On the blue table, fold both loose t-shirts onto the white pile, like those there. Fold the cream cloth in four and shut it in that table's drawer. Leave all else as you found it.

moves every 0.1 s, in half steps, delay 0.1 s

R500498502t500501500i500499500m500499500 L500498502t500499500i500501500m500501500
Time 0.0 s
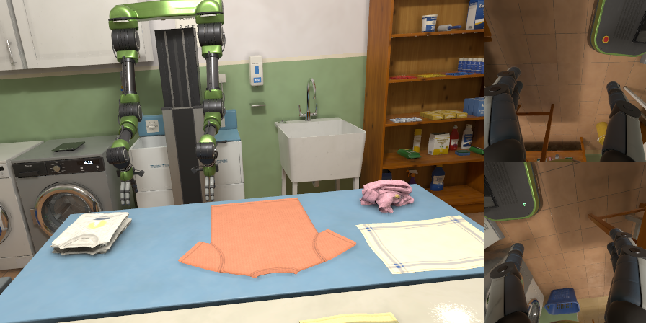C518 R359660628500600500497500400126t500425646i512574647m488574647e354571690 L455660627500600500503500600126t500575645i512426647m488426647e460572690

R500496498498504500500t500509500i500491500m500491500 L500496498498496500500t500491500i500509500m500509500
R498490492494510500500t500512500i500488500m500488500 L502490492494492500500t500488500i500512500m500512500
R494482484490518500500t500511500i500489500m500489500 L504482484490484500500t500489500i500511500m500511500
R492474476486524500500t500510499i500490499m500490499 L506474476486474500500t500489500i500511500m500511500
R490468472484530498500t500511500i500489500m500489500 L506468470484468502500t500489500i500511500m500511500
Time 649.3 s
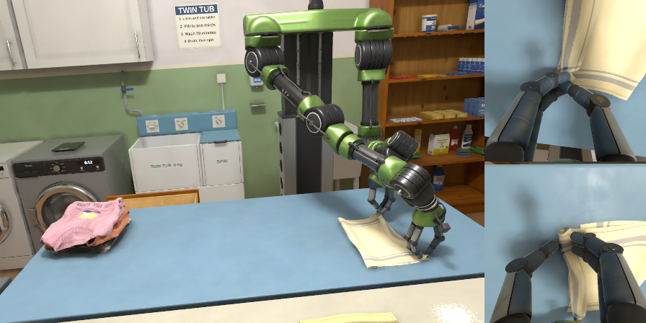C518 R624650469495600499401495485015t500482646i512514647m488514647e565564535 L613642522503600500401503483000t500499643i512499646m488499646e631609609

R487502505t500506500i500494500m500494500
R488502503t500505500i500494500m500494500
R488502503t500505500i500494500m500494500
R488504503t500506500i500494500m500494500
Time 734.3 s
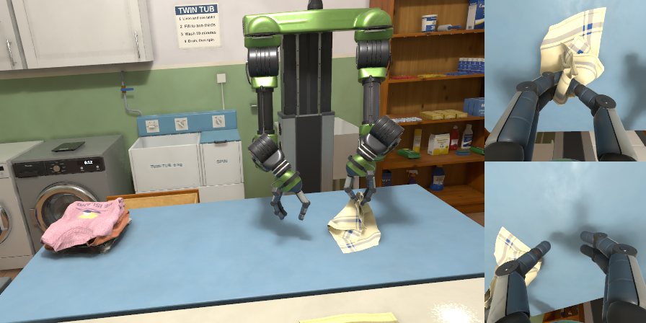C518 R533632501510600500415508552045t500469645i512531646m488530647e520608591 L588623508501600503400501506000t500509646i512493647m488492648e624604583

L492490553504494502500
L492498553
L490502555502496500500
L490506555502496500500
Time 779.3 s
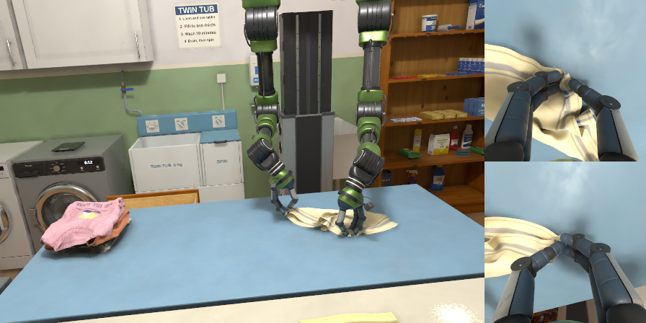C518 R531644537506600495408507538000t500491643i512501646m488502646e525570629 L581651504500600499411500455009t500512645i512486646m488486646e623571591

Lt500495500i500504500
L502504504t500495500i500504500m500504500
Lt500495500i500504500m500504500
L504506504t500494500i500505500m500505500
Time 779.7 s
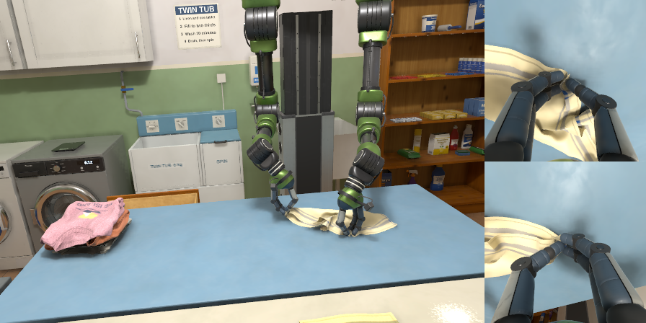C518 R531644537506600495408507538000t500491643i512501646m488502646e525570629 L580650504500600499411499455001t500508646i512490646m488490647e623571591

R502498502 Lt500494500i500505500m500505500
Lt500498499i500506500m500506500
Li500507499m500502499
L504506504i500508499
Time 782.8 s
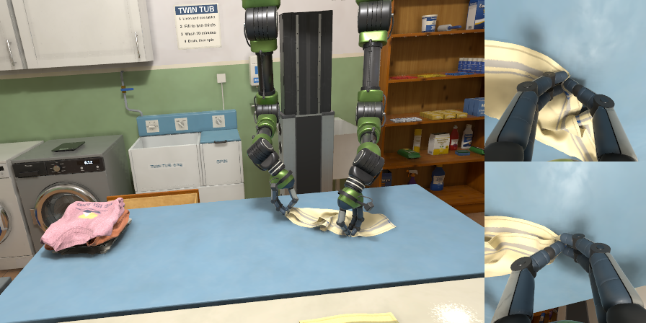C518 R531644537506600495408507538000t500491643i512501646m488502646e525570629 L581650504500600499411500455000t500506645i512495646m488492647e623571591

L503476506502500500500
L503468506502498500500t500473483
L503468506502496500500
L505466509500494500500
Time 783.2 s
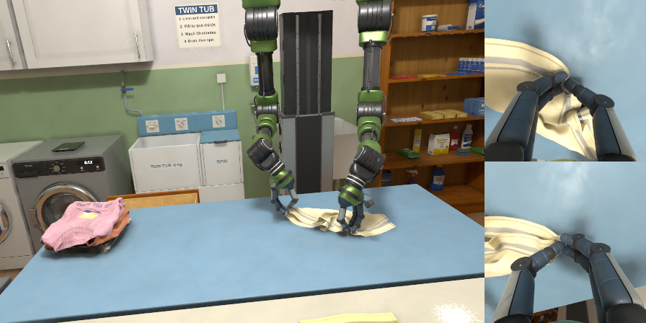C518 R531644537506600495408507538000t500491643i512501646m488502646e525570630 L581647505500600500411500455000t500505645i512495646m488492647e624572593

L507468509500492500500
L507468509500492500500
L507468507500492500500
L509468507500494500500
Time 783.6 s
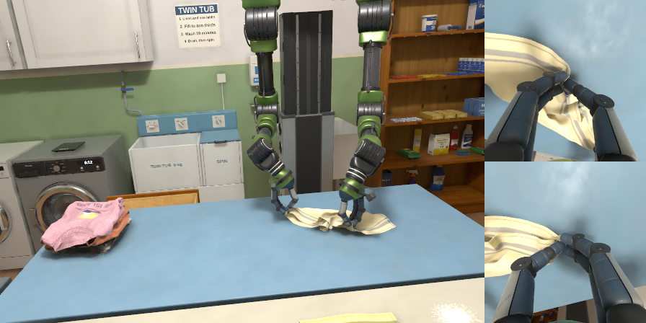C518 R531644537506600495408507538000t500491643i512501646m488502646e525570630 L582642506500600501413500451000t500505645i512495646m488492647e625572595

L511468507500494500500
L511472507500494500500
L509476507500494500500
L505482507
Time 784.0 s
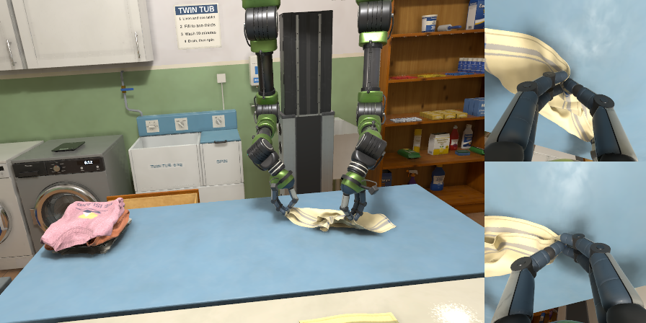C518 R531644537506600495408507538000t500491643i512501646m488502646e525570630 L584637507500600501415500448000t500505645i512495646m488492647e626573597

L506486505
L504492504500498500500
hold
hold
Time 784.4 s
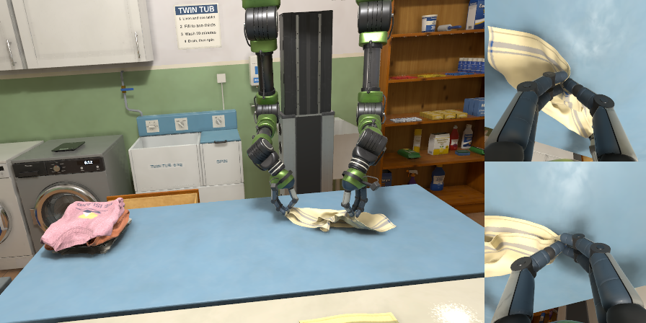C518 R531644537506600495408507538000t500491643i512501646m488502646e525570630 L584635507500600501415500447000t500505645i512495646m488492647e626573598

hold
hold
R500488500500502502500 L504490504500498500500
R500476498500506502500 L507480507500496500500
R501460494500510502500 L515466512500492500500
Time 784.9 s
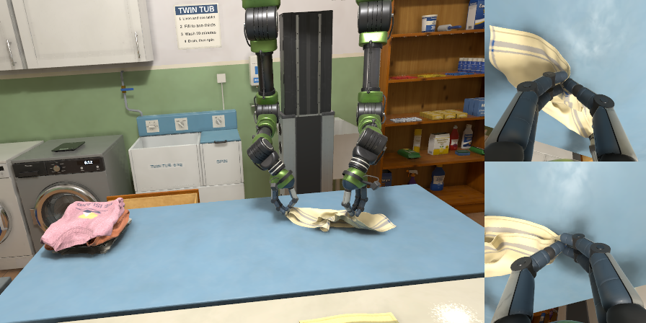C518 R531643537505600495408506539000t500491643i512501646m488502646e525570630 L585634507500600501416500446000t500505645i512495646m488492647e626573599

R503446492500514502500 L519454514500490500500
R503438490500516502500 L522446517500488500500
R503434490500518502500 L524444519500486500500
R503432488500518504500 L526444519500486500500
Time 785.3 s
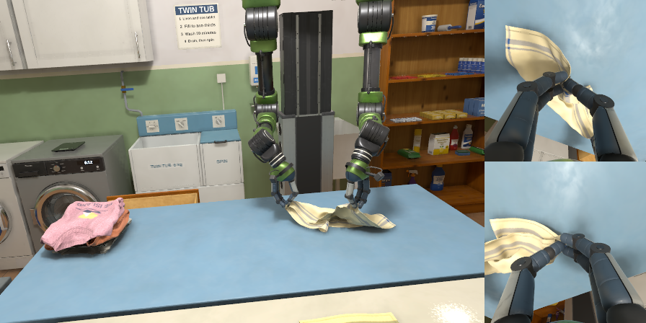C518 R531634535504600495412506546000t500491643i512501646m488502646e525570631 L588626510499600501420500441000t500505645i512495646m488492647e628573602

R503432488500518504500 L526442519500486498500
R503432488500518504500 L526442519500486498500
R504434486500518502500 L526442519500486498500
R504434486500518502500 L526444519498486500500i500520489
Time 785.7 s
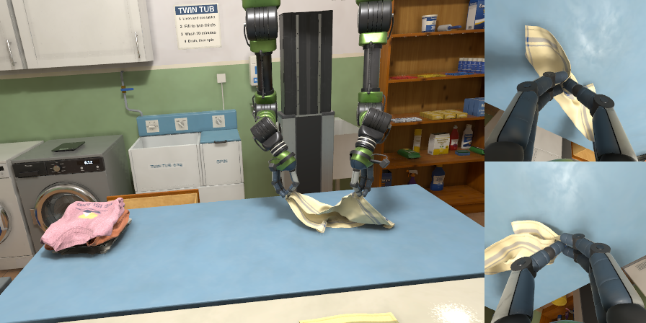C518 R532623533501600495417504555000t500491643i512501646m488502646e523569632 L592617512500600500424500434000t500505645i512495646m488492647e629574606

R504434486500518502500 L528444519498486500500
R504432484500518500500 L528446521498486500500
R506432483500518500500 L530444521498486500500
R504434480500518500500 L532446522498484500500
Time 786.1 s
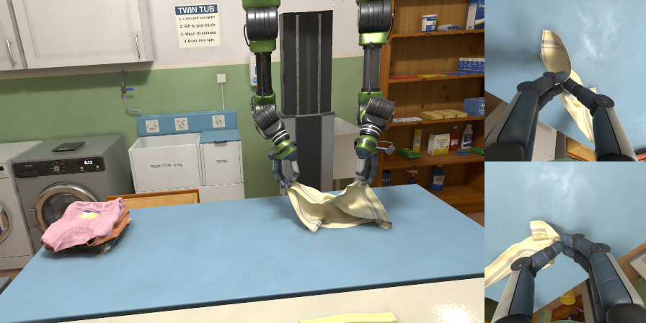C518 R532613530500600495423503563000t500491643i512501646m488502646e522570630 L597608515500600499430499429000t500505645i512495646m488492647e630574609

R506434481500518500500 L532448522498484500500
R506436481500518500500 L534448522498484500500
R506436481500518498500 L532448522498484500500
R506434481500518498500 L534446522496484500500
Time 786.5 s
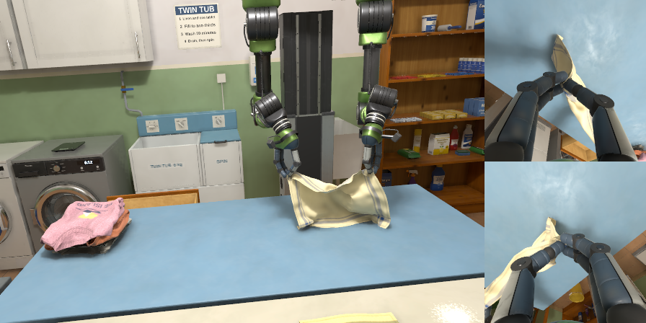C518 R533603527500600495429504571000t500491643i512501646m488502646e521571625 L602600518500600498436498423000t500505645i512495646m488492647e631574612

R506434481500518498500 L532446522496486500500
R506434481500518500500 L532444522496486500500
R504434482500520500500 L530444521498484500500
R504434482498518500500 L528442521496484500500
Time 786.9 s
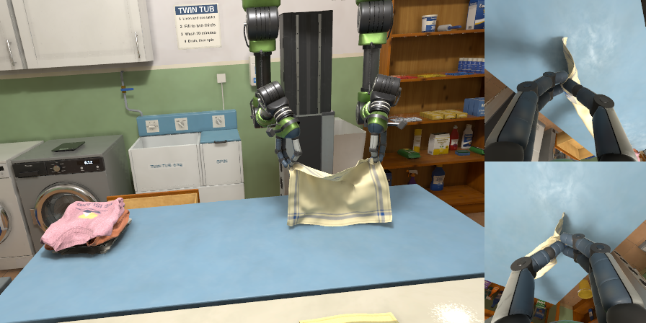C518 R534592523500600495437504577000t500491643i512501646m488502646e520573618 L607592521500600496443496418000t500505644i512495646m488492647e631574614

R504434484496518498500 L526440521496484500500t500474484
R503434488496516498500 L522438520494484499500
R501436490494516497500 L520438518494486499500
R501442492494514499500 L516444516494488499500
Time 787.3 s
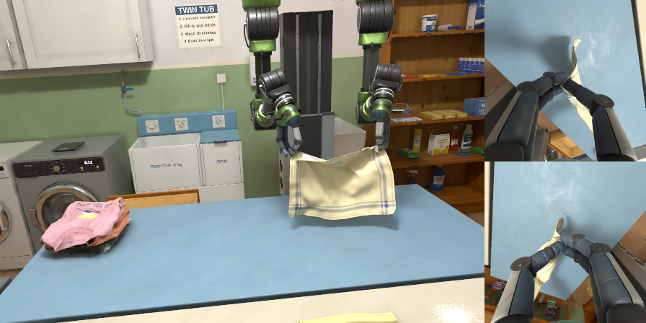C518 R534582521500600493444506583000t500491643i512501646m488502646e520574612 L611582524500600493450494413000t500504644i512495646m488492647e631574615

R501452494494512499500 L515452512496490500500
R500464496496508500500 L511462509496492500500
R500472498 L507472509498494500500
R500482500498504500500 L503482506498496500500
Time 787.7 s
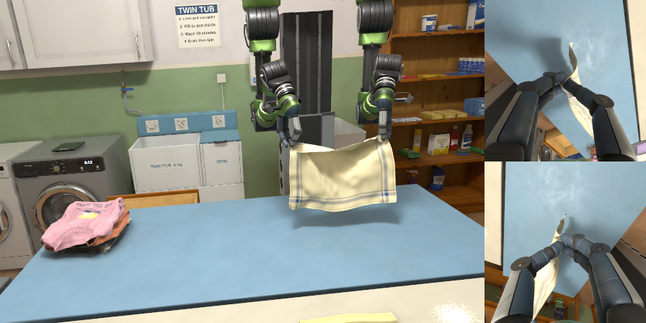C518 R534575519500600490449509586000t500491643i512501646m488502646e521574608 L613575525501600491455492411000t500504644i512495646m488492647e631574614

hold
hold
hold
hold
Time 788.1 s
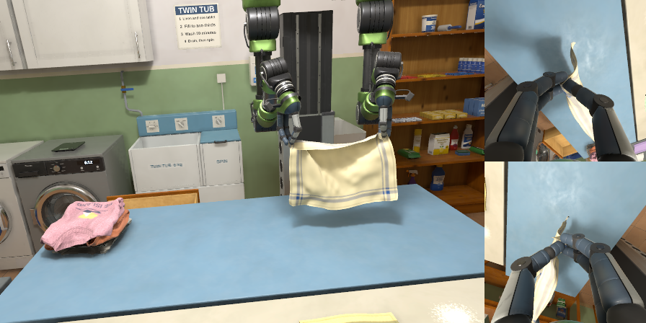C518 R534574519500599490450509586000t500491643i512501646m488502646e521574608 L613574526501600490456492411000t500504644i512495646m488492647e631574613

hold
hold
hold
hold
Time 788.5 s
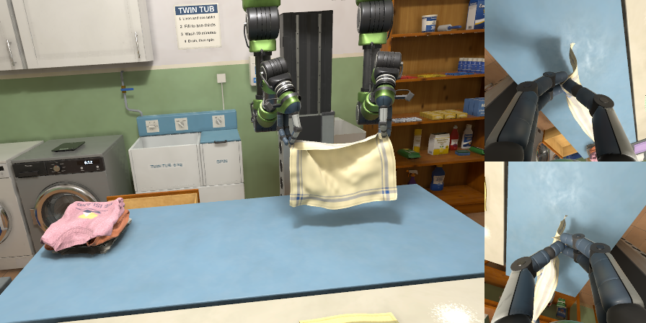C518 R535574519500599490450509586000t500491643i512501646m488502646e521574608 L613574526501600490456492411000t500504644i512495646m488492647e631574613

hold
hold
hold
hold
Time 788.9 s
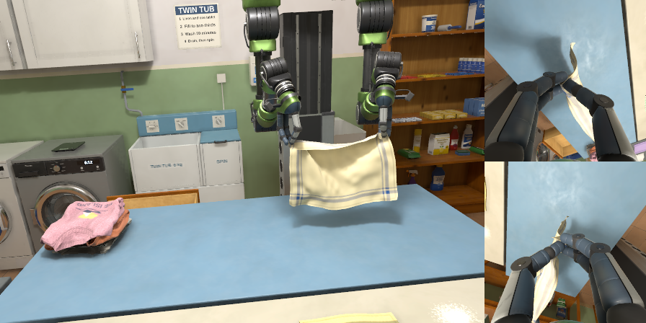C518 R535574519500599490450509586000t500491643i512501646m488502646e521574608 L613574526501600490456492411000t500504644i512495646m488492647e631574613

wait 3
R493502507502500500500 L495502508502502500500
R487504513 L491504513502504500500
R476508519506500501500 L481508522504508500500
R469512527508502501500 L477512530506510501500
R464516532508502501500 L472516533508512501500
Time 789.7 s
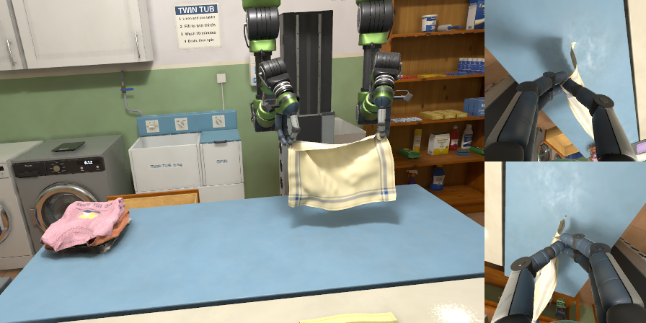C518 R532575521500600492450507586000t500491643i512501646m488502646e521574609 L611575528501600492453493412000t500504644i512495646m488492647e631574615

R464518534508502501500 L470518535510514501500
R464520534508502499500 L468520535510514501500
R464522534510502501500 L468520535510514501500
R464522534510502501500 L468522535508512501500
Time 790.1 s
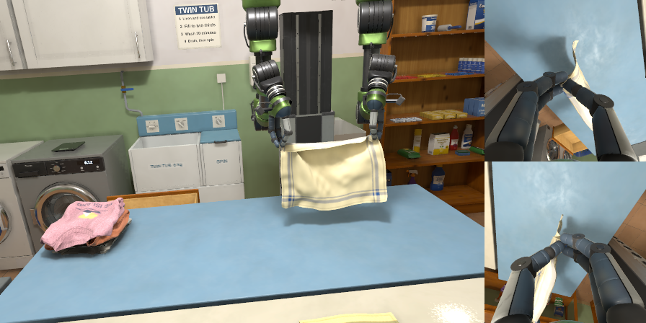C518 R526578526500600496451503587000t500491643i512501646m488502646e522573614 L606578533500600497447497415000t500504644i512495646m488492647e632574617

R466524535510500501500 L468524537508512501500
R466524535508500501500 L468524537508510501500
R468526535508500501500 L470526535508508501500
R473530527 L475530525506506501500
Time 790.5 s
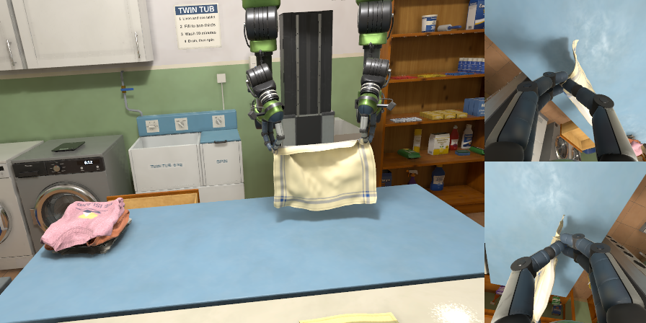C518 R521582531500600501451499587000t500491643i512501646m488502646e523573618 L601582538500600501442501419000t500504644i512495646m488492647e634574621

R480532514506500501500 L480532514506506501500
R491530493 L489530493504502500500
R497526474 L497526474
R502522460 L503522458502498500500
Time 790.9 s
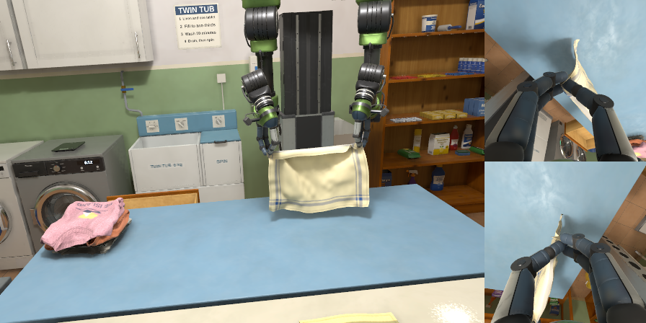C518 R518587533500600504451496587000t500491643i512501646m488502646e524573619 L598587540500600505440503420000t500504644i512495646m488492647e634574621

R503522454 L503522454500496500500
R505522452 L505522454500494500500
R505522454 L505522454500492500500
R505522454 L505524456498492500500
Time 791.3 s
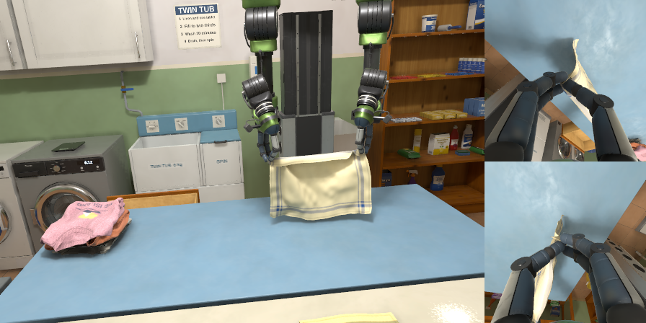C518 R518591525500600505451495587000t500491643i512501646m488502646e523573613 L598591532500600505442504419000t500504644i512495646m488492647e632574616

R505524456 L505524456498492500500
R505526456 L505526456498492500500
R505528458 L505528456
R503530458 L505530458500494500500
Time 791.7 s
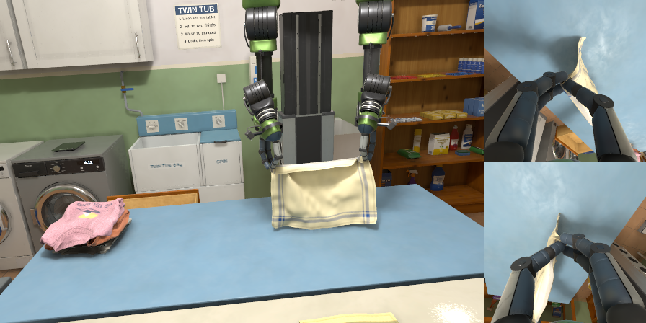C518 R519596517500600505451495587000t500491643i512501646m488502646e522574608 L599596524499600505446504416000t500504644i512495646m488492647e631574612

R505530458 L504532460500494500500
R504532460 L504532460500492500500
R504532462 L504532460498492500500
R504534462 L504534462498492500500
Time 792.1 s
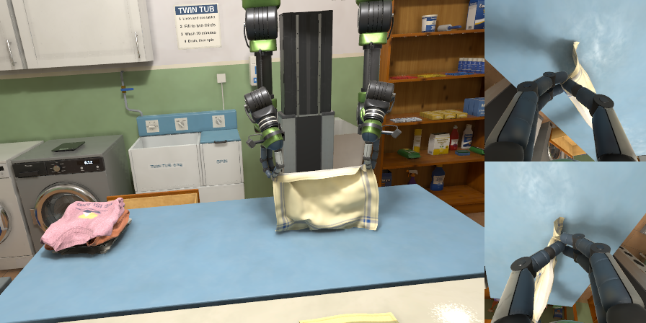C518 R520600511500600505451495587000t500491643i512501646m488502646e521574603 L600600518499600506448504414000t500504644i512495646m488492647e630574608

R504534462 L504534462498494500500
R504534462500500500500 L504534462500496500500
R504534462 L504534462500496500500
R504534462 L504534462500496500500
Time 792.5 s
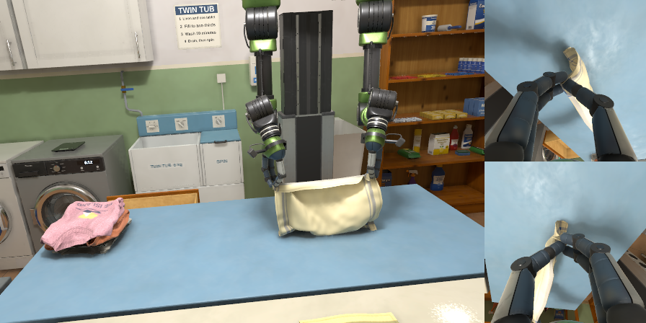C518 R520606504500600505451495587000t500491643i512501646m488502646e520574599 L600606511499600505451504413000t500504644i512495646m488492647e629574604

R504536464502500500500 L504536464500496500500
R504536464 L504536464502496500500
R504536464 L504536464
R504536464 L504536464
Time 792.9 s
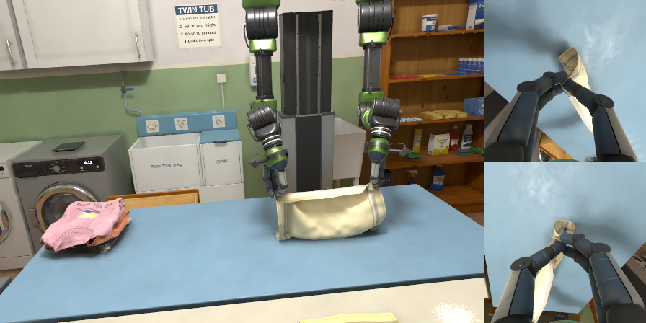C518 R521612498500600506451494587000t500491643i512501646m488502646e520574594 L601612505499600506453505412000t500504644i512495646m488492647e628573599

R504536464500500500500 L504538464500498500500
R504536464502500500500 L504538464500496500500
R504536464 L504538466
R504538466 L504536464502496500500
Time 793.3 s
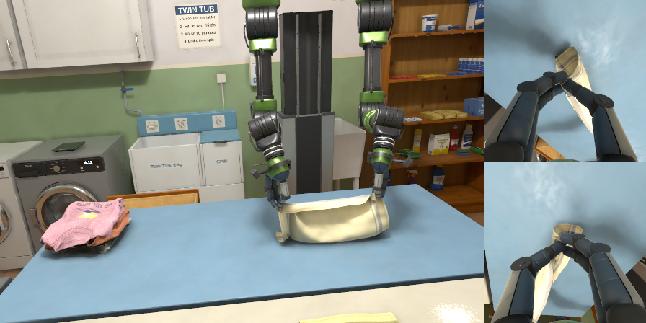C518 R521618492500600507451493587000t500491643i512501646m488502646e520573588 L601618499499600507454506411000t500504644i512495646m488492647e627572594

R504538464 L504536466
R504536466500500500500 L504536464
R504536464 L504538466500498498500
R504536466 L504536464
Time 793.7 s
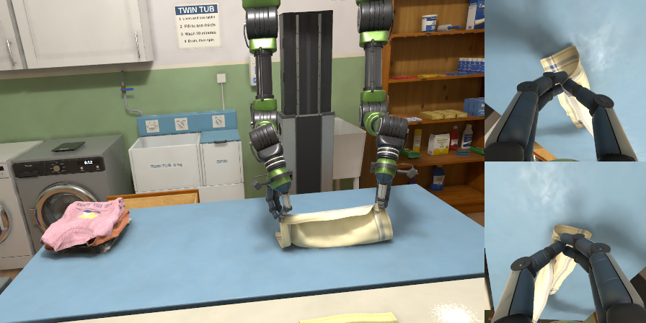C518 R522625486499600508451493587000t500491643i512501646m488502646e519572583 L602624493499600508456507411000t500504644i512495646m488492647e626571588

R504536464500500500500 L504538466500498500500
R504536464 L504536464500498500500
R504536464502500500500 L504538466
R504538464 L504536464
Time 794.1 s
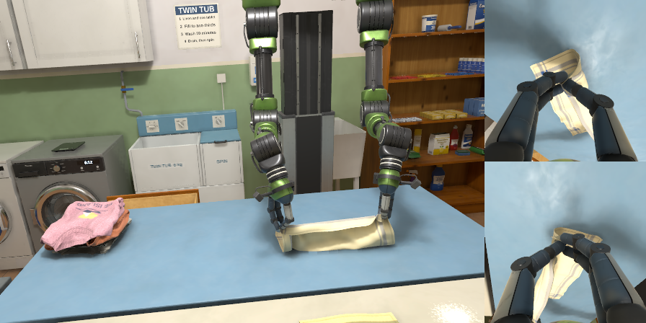C518 R522631480499600509451492587000t500491643i512501646m488502646e519570576 L602631487499600509457508410000t500504644i512495646m488492647e626569582

R504536464 L504536464500498500500
R504536466 L504536464
R504536466500500502500 L504536464502498500500
R504536466 L504536466
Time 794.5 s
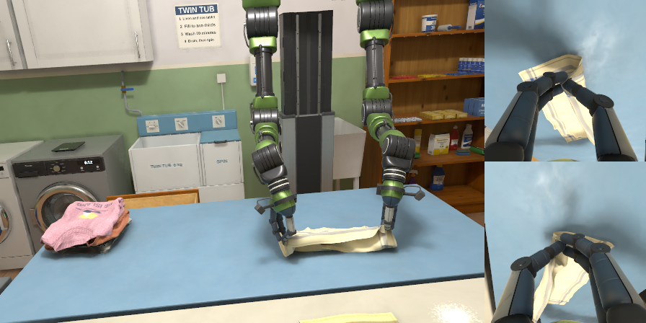C518 R523637474499600510451491587000t500491643i512501646m488502646e519568569 L603637481499600510457508410000t500504644i512495646m488492647e625566575

R504536464502500500500 L504536464
R504536464 L504536466502500500500
R504534464502500500500 L504536464
R504528466 L504528466502500500500
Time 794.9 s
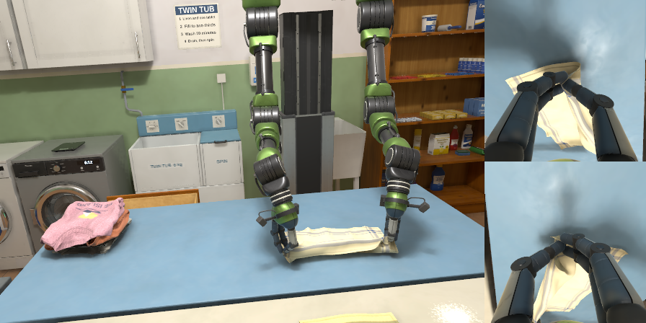C518 R523643468499599511451490587000t500491643i512501646m488502646e519564560 L603643475499599511458510410000t500504644i512495646m488492647e624561566

R503520470 L503520470
R503512476 L502512478
R502506484500500500500 L504506484
R503502492 L503502492
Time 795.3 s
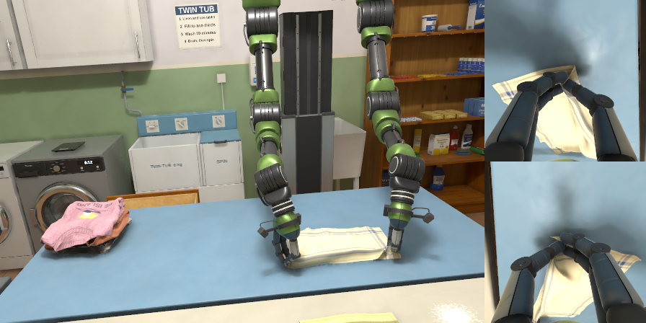C518 R523647463499599512451489587000t500491643i512501646m488502646e519560553 L603647470499599512458511410000t500504644i512495646m488492647e623556559

hold
hold
hold
hold
hold
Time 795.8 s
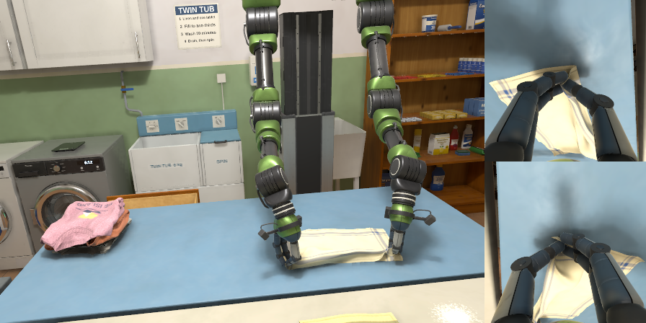C518 R524647462499599512451489587000t500491643i512501646m488502646e519559552 L604647469499599512458510410000t500504644i512495646m488492647e623556557

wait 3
R502496502t500518490i500486491m500485491 L504498500t500479487i500516491m500519490
R500494502500502500500t500503497i500503497m500501497 L504496496t500497496i500500497m500503496
R500492500t500485501i500518500m500518500 L507494495t500518500i500482500m500485499
R498492498t500478503i500524501m500524501 L505494492t500521502i500482501m500479500
R498492498t500476504i500527502m500527502 L505494492t500529502i500475501m500477500
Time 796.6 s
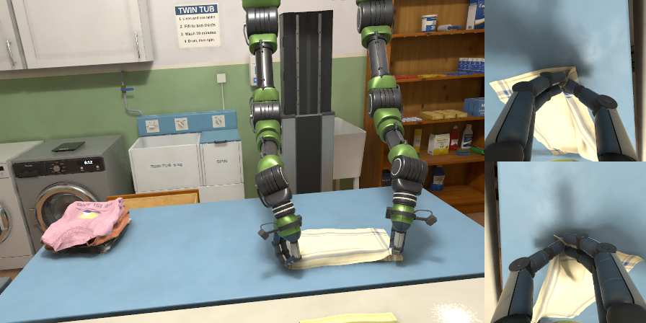C518 R524647462499599512452489587015t500481644i512514645m488514646e519559552 L604647468499599512458510410015t500516644i512484646m488483646e623555556

R498492498t500487502i500517501m500517501 L505492490t500516501i500485501m500487500
R500492498t500496500i500508500m500508500 L505492490t500508500i500492500m500495500
R500492496i500502500m500502500 L507492493
R500492496 L507494493t500499500
